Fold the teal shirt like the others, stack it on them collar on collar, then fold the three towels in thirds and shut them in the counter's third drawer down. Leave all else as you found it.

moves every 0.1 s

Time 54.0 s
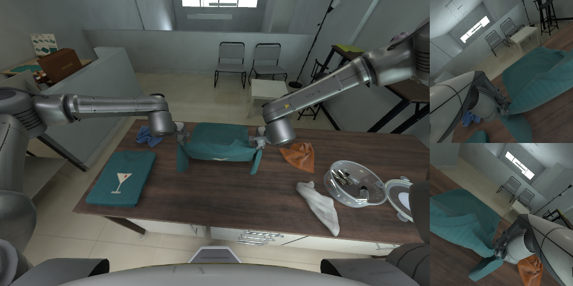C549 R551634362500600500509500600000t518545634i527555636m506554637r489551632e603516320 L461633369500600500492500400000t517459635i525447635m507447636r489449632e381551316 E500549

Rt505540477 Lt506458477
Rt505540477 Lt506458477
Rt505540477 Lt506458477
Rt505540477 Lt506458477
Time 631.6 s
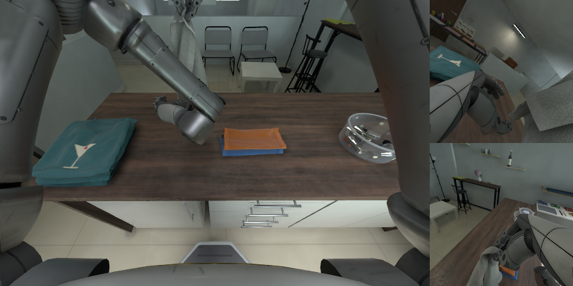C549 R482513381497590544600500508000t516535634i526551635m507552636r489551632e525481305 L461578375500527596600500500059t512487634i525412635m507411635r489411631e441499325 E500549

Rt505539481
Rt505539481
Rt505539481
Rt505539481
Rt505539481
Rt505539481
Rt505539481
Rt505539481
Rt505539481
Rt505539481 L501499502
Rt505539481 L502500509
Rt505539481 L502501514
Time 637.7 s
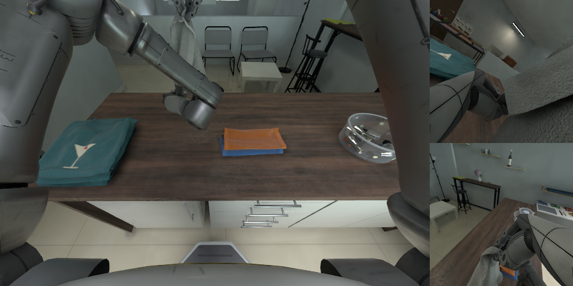C549 R482513381497590544600500508000t516535634i526551635m507552636r489551632e525481305 L462581392500527596600500500000t517458635i526446635m503449635r489450631e441503327 E500549

Rt505539481 Lt506458477m502511494
Rt505539481 Lt506458477
Rt505539481 Lt506458477
Rt505539481 Lt506457476i492524487
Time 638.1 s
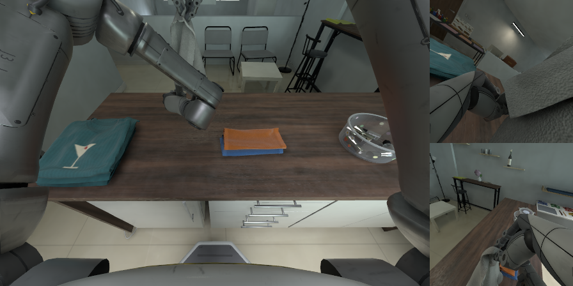C549 R482513381497590544600500508000t516535634i526551635m507552636r489551632e525481305 L462581392500527596600500500000t517458635i526446636m506449635r489449631e441503327 E500549

Rt505539481 Lt506457476m500511493
Rt505539481 Lt506458476
Rt505539481 Lt506458476
Rt505539481 Lt506458477
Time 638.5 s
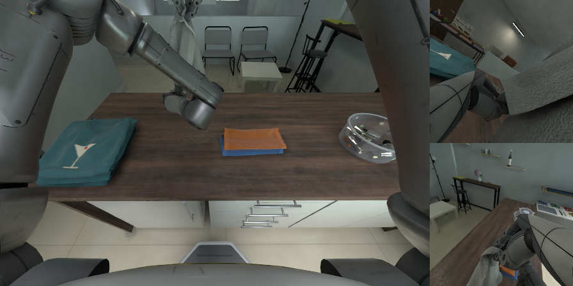C549 R482513381497590544600500508000t516535634i526551635m507552636r489551632e525481305 L462581392500527596600500500000t517457634i526446636m504449634r489449631e441503327 E500549

Rt505539481 Lt506458477
Rt505539481 Lt506458477
Rt505539481 Lt506458477
Rt505539481 Lt506459477
Rt505539481 Lt506459477
R504500499499496500500t505539481 L496495498497502500500t506459477
R508502500498491499500t505539481 L490489496493505501500t506459477
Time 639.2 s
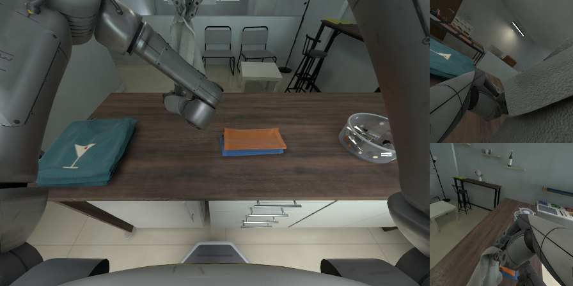C549 R482514381496590543600499510000t516535634i526551635m507552636r489551632e526481305 L461580391501528596600500499000t517457634i526446636m504449634r489449631e440502327 E500549

R510503500497488498500t505539481 L486486494491508502500t506459477
R511503500497487498500t505539481 L484485494490509502500t506459477
R511503501497487498500t505539481 L484485495490508502500t506459477
R511504502497487498500t505539481 L485485495490508502500t506459477
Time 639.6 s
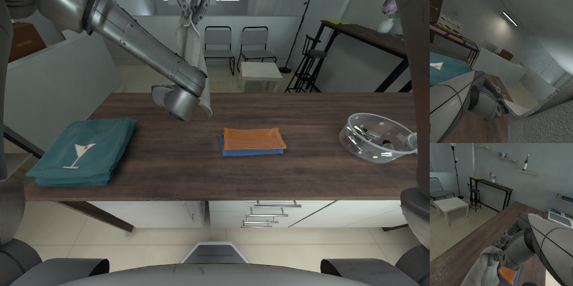C549 R486516382492592538596497528000t516535634i526551635m507552636r489551632e536478306 L455575390511541590599502487000t517457634i527446636m504449634r489449631e427492320 E500549

R511504502497486497500t505539481 L485486496490508502500t506459477
R510504501497486497500t505539481 L484486496489508502500t506459477e471482477
R510503501497487498500t505539481 L485486495489508502500t506459477
R510503501496487498500t505539481 L486485495490508502500t506459477e465490477
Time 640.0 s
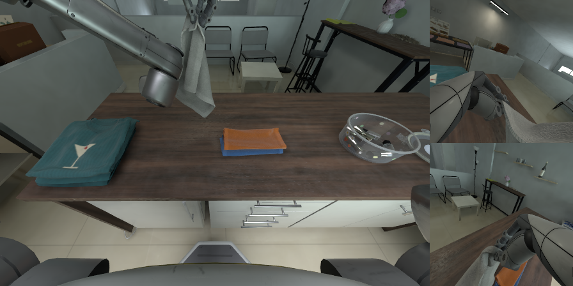C549 R490518383489594532588495547000t516535634i526551635m507552636r489551632e545476307 L449570388520555581597502475000t517456634i527446636m504449634r489449631e414484310 E500549

R511503501496487498500t505539481 L485485495490508502500t506459477e459499478
R510504502497486498500t505539481 L485486496490509502500t506459477e461500477
R509505502498486497500t505539481 L487485494490508503500t506459477
R509507501499487497500t505539481 L492484490491507504500t506459477e477497480
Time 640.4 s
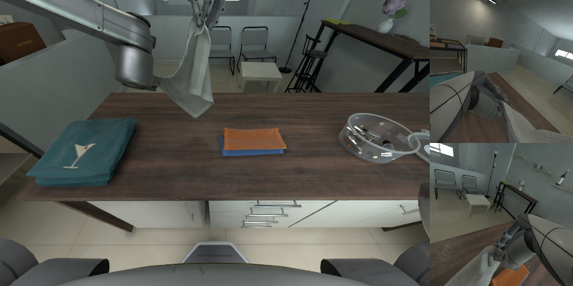C549 R493520384487596525577494564000t516535634i525551635m507552636r489551632e554476308 L443565386527567569593500464000t517456634i527446636m504449634r489449631e399482299 E500549

R509508500499487497500t505539481 L495483488491507505500t506459477e477502483
R507508500499487496500t505539481 L495484489490507506500t506459477e479502484
R506508501499487496500t505539481 L494484489490507506500t506459477
R507509502499487496500t505539481 L494484489490507506500t506459477
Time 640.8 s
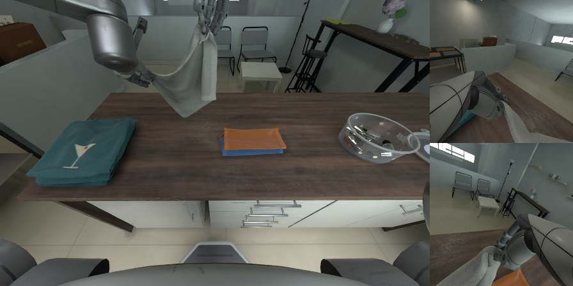C549 R496524384488597521563491577000t516535634i525551635m507552636r489551632e561477309 L440559381527578556589502454000t517456634i527446636m504449634r489449631e390482291 E500549

R508509502500487497500t505539481 L494485489490507506500t506459477
R508509501500487497500t505539481 L495484489490507506500t506460477m501511494
R507509500499487497500t505539481 L495484488490507506500t506460477
R506508500499486496500t505539481 L494484489490506505500t506460477
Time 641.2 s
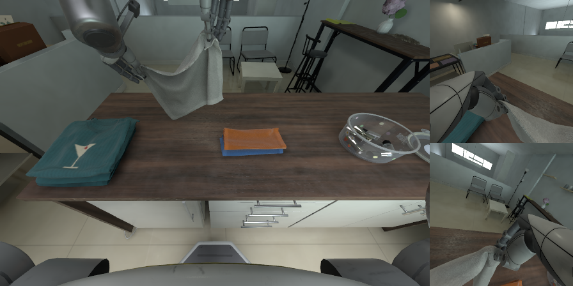C549 R498528385490598518546489588000t516536634i526551635m507552636r489551632e568479310 L437553376525587542584502445000t517456634i527446636m507449634r489449631e386481285 E500549

R507508501500486496500t505539481 L494485489490506505500t506460477m498511494
R507509502500487497500t505539481 L495485489490507506500t506460477
R504509503500488497500t505539481 L497487488491506506500t506460477
R500508505501488498500t505539481 L500491488493504506500t506460477
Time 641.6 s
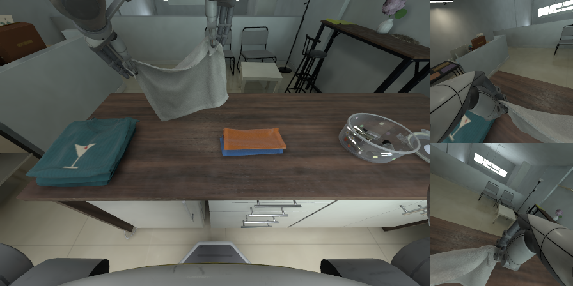C549 R500532387492598516528487595000t516536634i526551635m507552636r489551632e574482311 L434548371521594527578500438000t517456634i527446636m505449634r489449631e384480281 E500549

R496508506502488498500t505539481 L501493487495503507500t506460477
R496508506502488498500t505539481 L502494487495502507500t506460477e508492500
R496509506502488498500t505539481 L502494487495502507500t506460477e507493501
R496509507502488499500t505539481 L502494487495503506500t506460477e505497502
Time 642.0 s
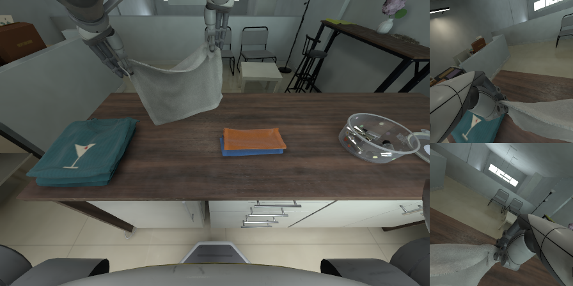C549 R498537390493598517510484598000t516536634i526551635m507552636r489551632e576486314 L434546365513597519576503435000t518456634i527446636m505449634r489449631e386478280 E500549

R496508507502488499500t505539481 L502494487494503506500t506460477e503500503
R496508507502488499500t505539481 L501494487494502507500t506460477e503501504
R495508506503488498500t505539481e503509506 L502494487495502507500t505460477e504499504
R496509506503488498500t505539481 L502495487495502506500t505460477
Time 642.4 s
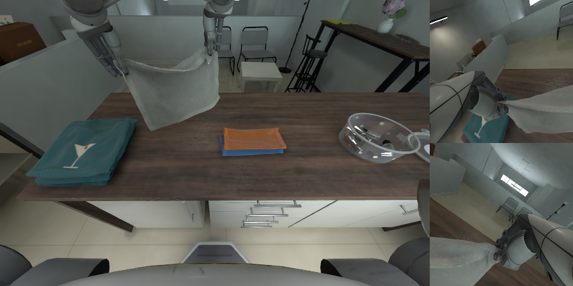C549 R496540393492598518492481598000t516536633i526551635m507552636r489551632e578489316 L434543360504599511573504432000t518456634i527446636m505449634r489449631e386477280 E500549

R498505503502492499500t505539481 L502495490496502505500t505460477
R500502501t505539481 Lt505460477
Rt505539481 Lt505460477
Rt505539481 Lt505460477
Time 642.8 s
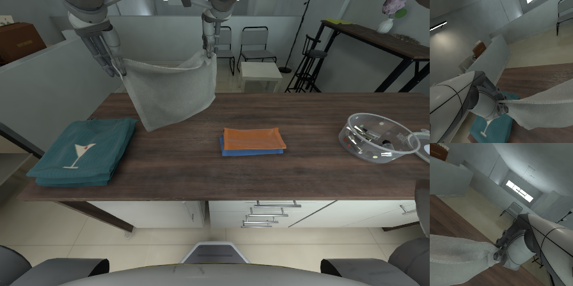C549 R495542395492598519485480597000t516536633i526552635m507552636r489551632e579491317 L434543358500600507572505431000t518456634i527446636m505449634r489449631e387477280 E500549

Rt505539481 Lt505460477
Rt505539481 Lt505460477
Rt505539481 Lt505460477
R500499498500499500500t505539481 Lt505460477
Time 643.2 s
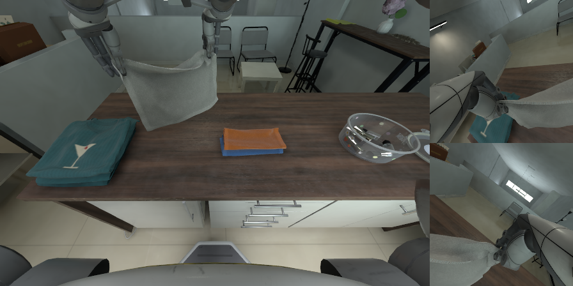C549 R495542395492598519485480597000t516536633i526552635m507552636r489551632e579491317 L434543358500600507572505431000t518456634i527446636m505449634r489449631e387477280 E500549

Rt505539481 Lt505460477
Rt505539481 Lt505460477
Rt505539481 Lt505460477
Rt505539481 Lt505460477
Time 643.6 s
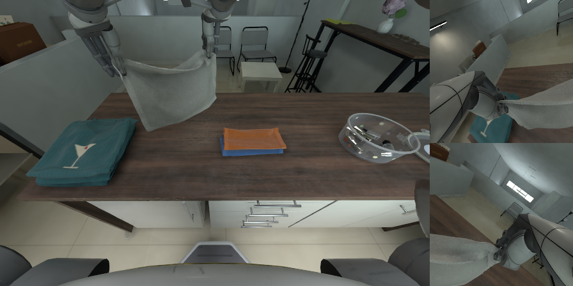C549 R495542395492598519485480597000t516536633i526552635m507552636r489551632e579491317 L434543358500600507572505431000t518456634i527446636m505449634r489449631e387477280 E500549

Rt505539481 L501499498t505460477
Rt505539481 Lt505460477
Rt505539481 Lt505460477
Rt505539481 Lt505460477
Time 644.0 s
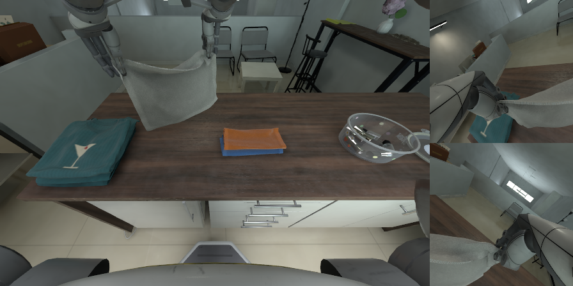C549 R495542395492598519485480597000t516536633i526552635m507552636r489551632e579491317 L434543358500600507572505431000t518456634i527446636m505449634r489449631e387477280 E500549

Rt505539481 Lt505460477
Rt505539481 Lt505460477
Rt505539481 Lt505460477
Rt505539481 Lt505460477
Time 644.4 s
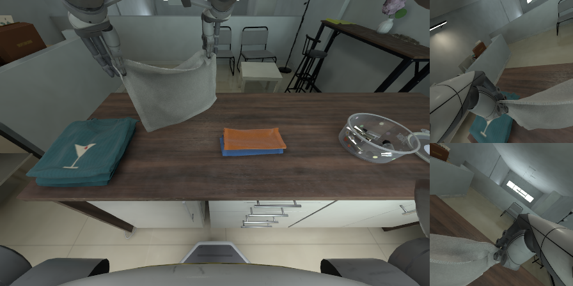C549 R495542395492598519485480597000t516536633i526552635m507552636r489551632e579491317 L434543358500600507572505431000t518456634i527446636m505449634r489449631e387477280 E500549

Rt505539481 Lt505460477
Rt505539481 Lt505460477
Rt505539481 Lt505460477
Rt505539481 Lt505460477
Rt505539481 Lt505460477
R498500499t505539481 L500500497500499500500t505460477
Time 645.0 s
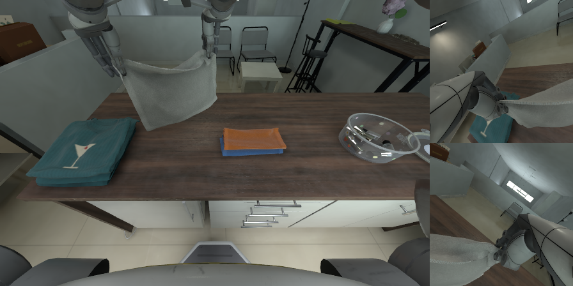C549 R494542395492598519485480597000t516536633i526552635m507552636r489551632e579491317 L434543358500600507572505431000t518456634i527446636m505449634r489449631e387477280 E500549

R490505501501498500500t505539481 L498503492500497500500t505460477
R483509504501497500500t505539481 L496506488501496501500t505460477
R479511505501497500500t505539481 L495507486501495501500t505460477
R479511505501497501500t505539481 L495507486500494501500t505460477
